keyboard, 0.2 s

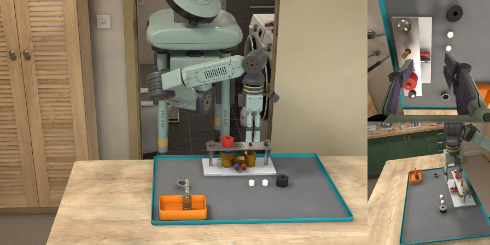R 223 718 1639, 0 100 0, 3 0 -100, 58. Base. Camera 879, 0 38 92, 100 0 0

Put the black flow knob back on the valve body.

> d34 f19 s24
